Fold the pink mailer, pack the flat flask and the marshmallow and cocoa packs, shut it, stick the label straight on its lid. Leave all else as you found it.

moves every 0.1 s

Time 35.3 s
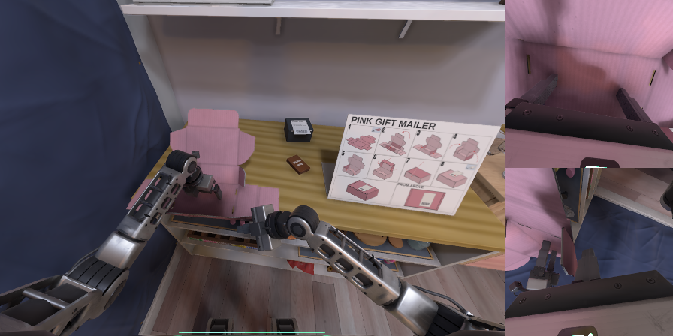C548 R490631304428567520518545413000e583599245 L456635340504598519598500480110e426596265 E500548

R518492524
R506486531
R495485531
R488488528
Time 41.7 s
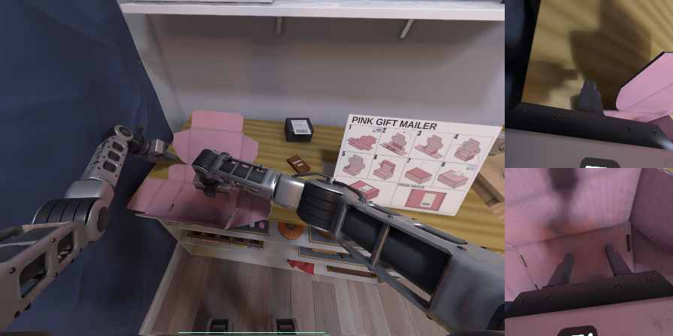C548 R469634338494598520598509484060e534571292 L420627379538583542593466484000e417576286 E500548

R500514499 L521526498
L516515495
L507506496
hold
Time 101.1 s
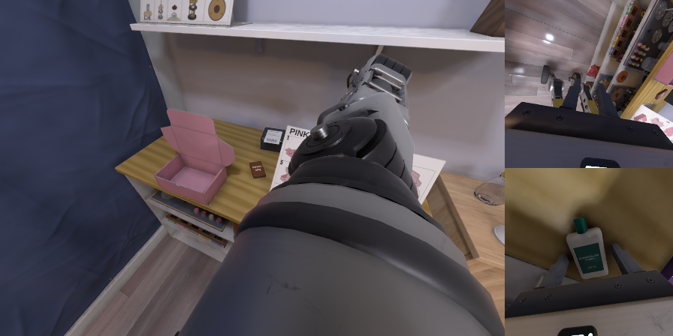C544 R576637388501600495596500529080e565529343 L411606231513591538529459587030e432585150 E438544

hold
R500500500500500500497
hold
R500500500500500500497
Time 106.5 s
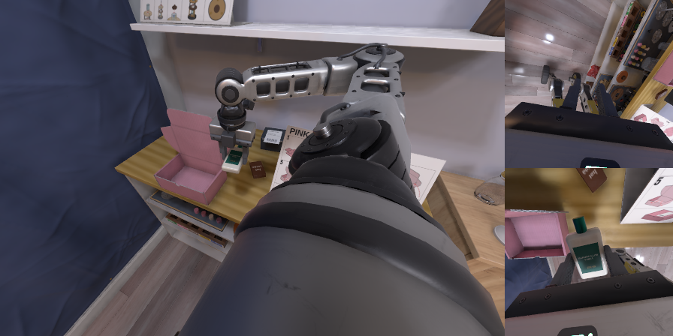C544 R485587348497600507597505475053e559528347 L411605231513591538529460587030e432585151 E438544

R448520501498502500500
R452524511498504500500e451535512
R457527519497507499500
R462529524496508499500
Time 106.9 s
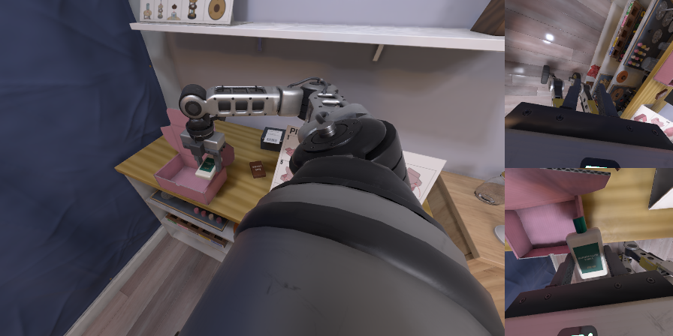C544 R467595350498600505595503470053e538544353 L411605231513591538529460587030e432585150 E438544

R467531526496507499500
R471533527498505499500
R475534527
R480535524
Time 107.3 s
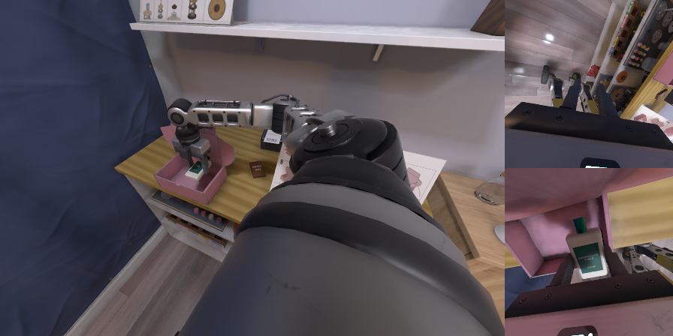C544 R452610362501600500592499461053e523553352 L411605231513591538529460587030e432585150 E438544

R489535515
R497536507
R501537503
R501536501
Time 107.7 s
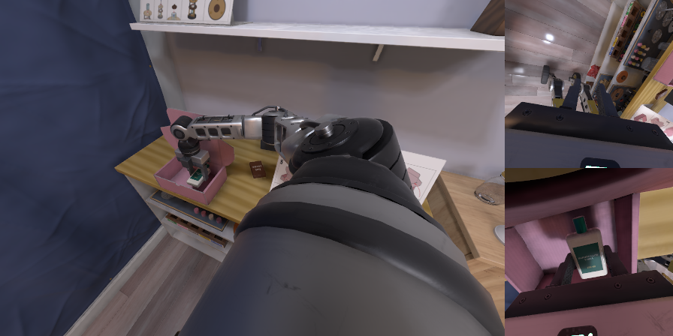C544 R449625366500600500592500461053e518559350 L411605231513591538529460587030e432585150 E438544

R501529501
R501521502
R500512502
R500507501
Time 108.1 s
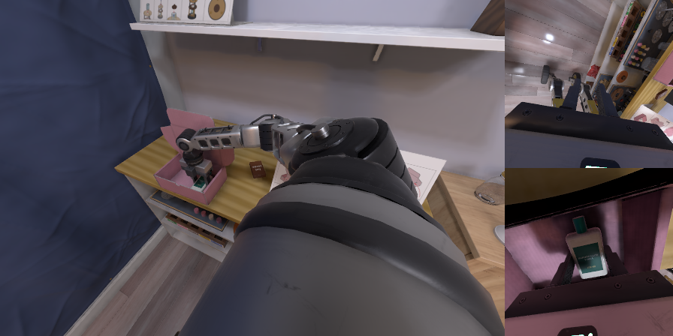C544 R449635367500600500592500461053e516563348 L411605231513591538529460587030e432585150 E438544

hold
hold
R501501500500501500513
hold
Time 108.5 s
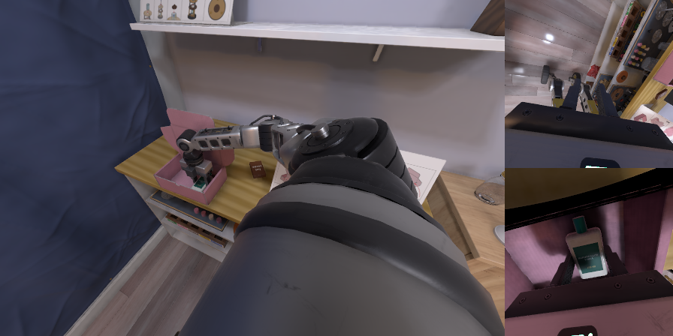C544 R449635367500600500592500461053e516563348 L411605231513591538529459587030e432585151 E438544

R500501500
hold
R500497500
R500483500
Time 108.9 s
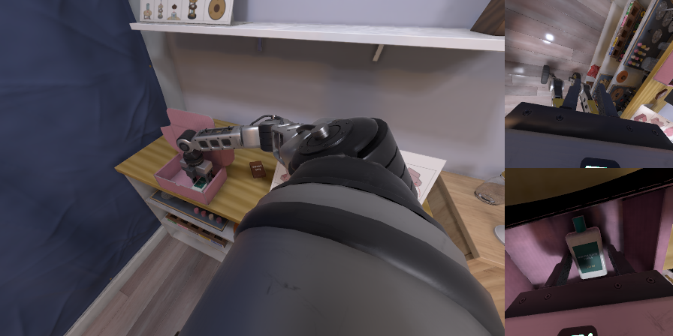C544 R449635367500600500592500460066e517563348 L411605231513591538529459587030e432585150 E438544

R500466500
R502453498e510479509
R506449495
R516451490
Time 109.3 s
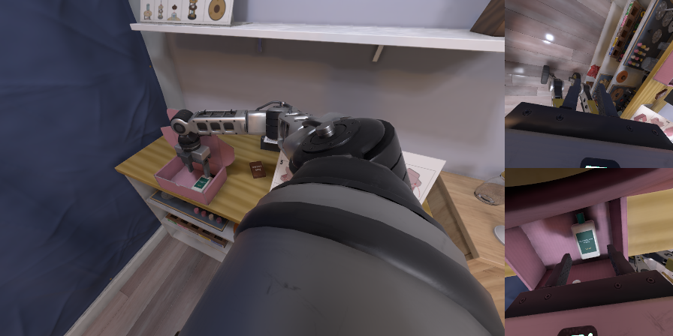C544 R451615365500600500592501460066e521556351 L411606231513591538529459587030e432585150 E438544

R523458486
R517475490
R506492495
R500500499
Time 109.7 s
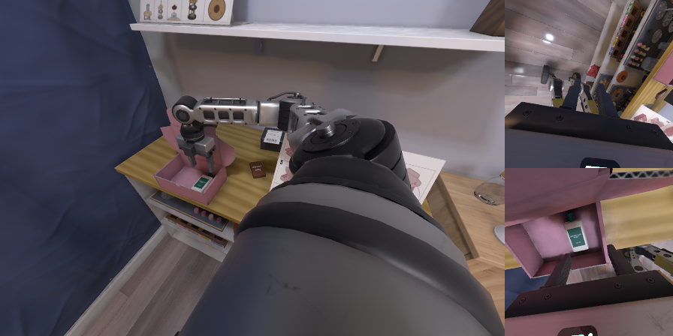C544 R457606362500600500592500460066e528551353 L411605231513591538529459587030e432585150 E438544

hold
B499500501
B491500511
B477499528
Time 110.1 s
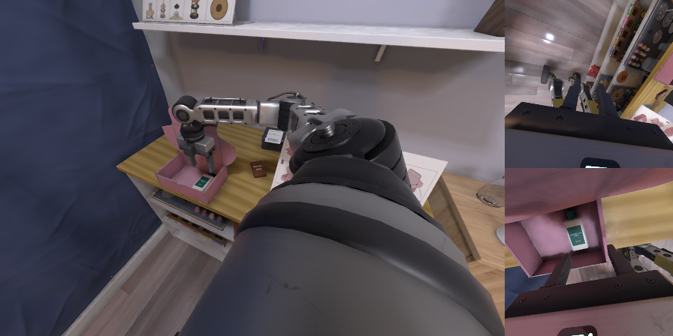C544 R457607362500600500592500460066e529551353 L411606231513591538529460587030e431585151 E438544

R500499499 B461498545
L502499498 B451498556
L501499498 B449498558
R500500500500499500500 B455498551
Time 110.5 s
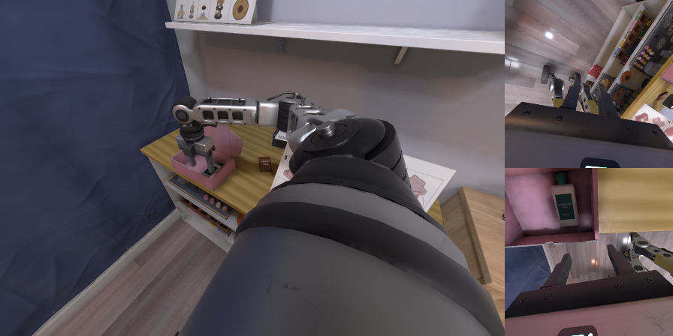C544 R456606362500600500592500461066e528551354 L411605231513591538529459587030e428585153 E438544

B468499536
R500501501500500500500 B486499517
L498501502
R499502502 L498501503
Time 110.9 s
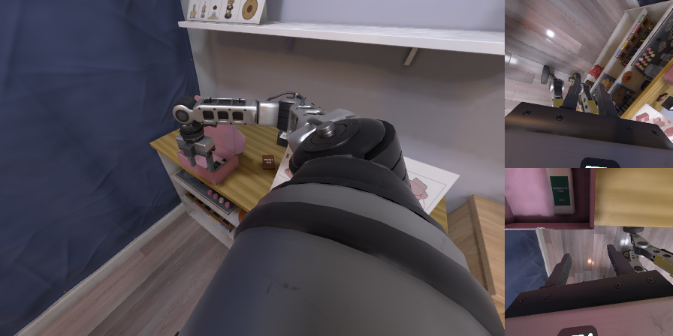C544 R456606362500600500592500461066e528551353 L411605231513591538529459587030e433585150 E438544

hold
hold
hold
hold
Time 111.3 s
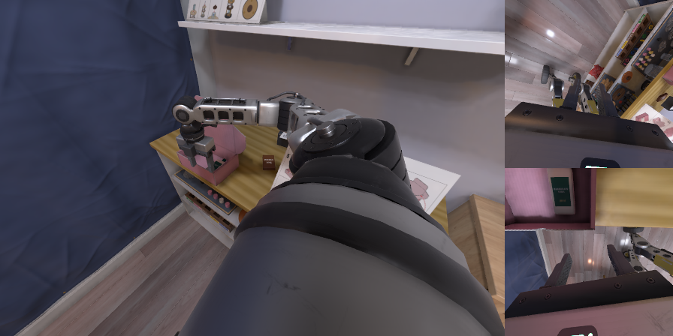C544 R457606362500600500592500461066e528551353 L411605231513591538529459587030e432585150 E438544

R516492500500498500500
R532484499500496500500
R541480500499496500500
R542481500499495500500
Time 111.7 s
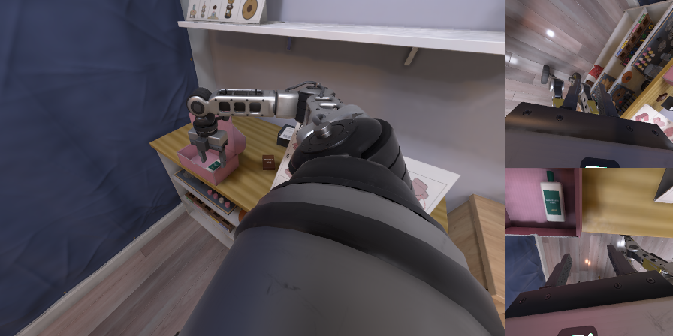C544 R469600362500600500594500466066e539545353 L411605231513591538529459587030e432585151 E438544

R543481502499495499500
R545480503498495499500
R546481507498495499500
R547482511498494499500
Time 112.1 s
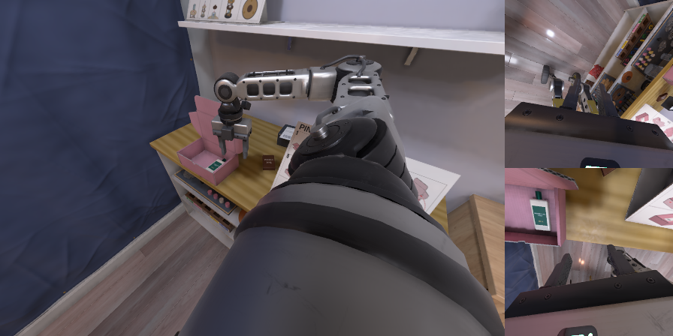C544 R489592364501600498596499473066e556531349 L411605231513591538529459587030e432585151 E438544

R547485517498494499500
R546488523497494499500
R544492530496494499500
R541496535496494499500
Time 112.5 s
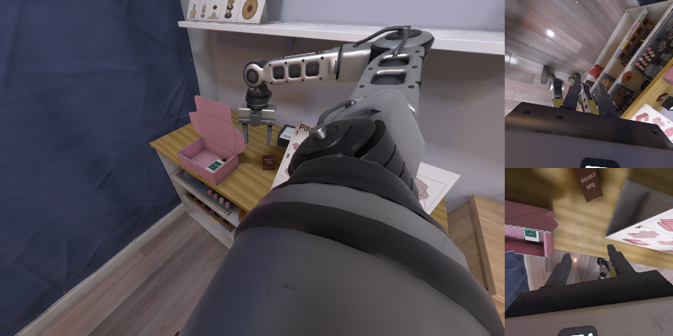C544 R508587374502600493598497482066e567519341 L411605231513591538529459587030e432585151 E438544

R537501539495494498500
R535505542495494497500
R533509542495494497500
R532511542496495498520
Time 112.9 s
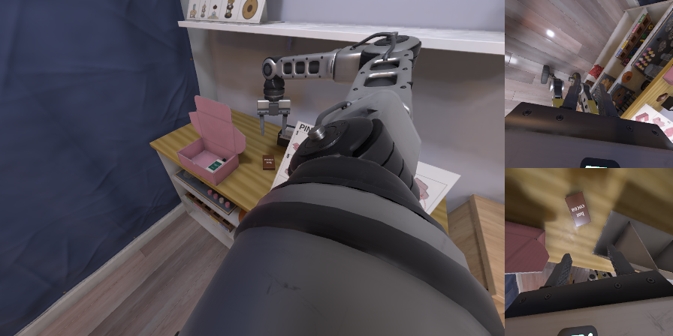C544 R521589390505599487599494489066e565521343 L411605231513591538529459587030e432585150 E438544

R532514540497496499500
R533516537499496499500
R534518534501497500500
R535520530503497500500
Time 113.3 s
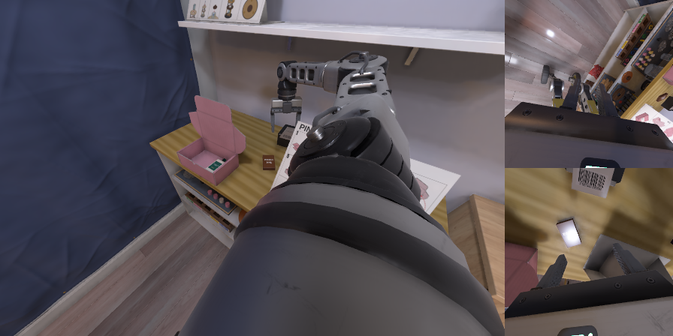C544 R536595405506599485600493495086e558529347 L411605231513591538529459587030e432585150 E438544

R535522526504498501500
R535522524505498501500
R534521521506499502500
R531519518507499502500
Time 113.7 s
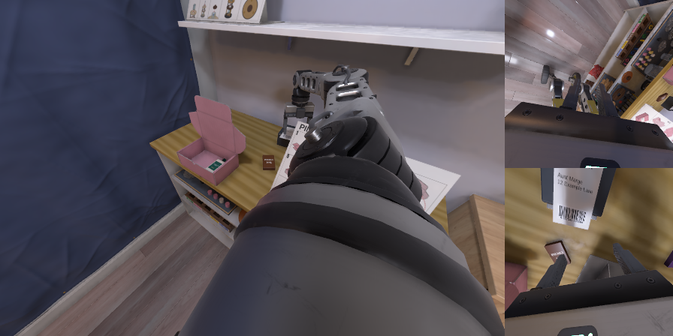C544 R552605416503600492600497497086e553535350 L411605231513591538529459587030e432585150 E438544

R519512511
R506504504502500500500
hold
hold
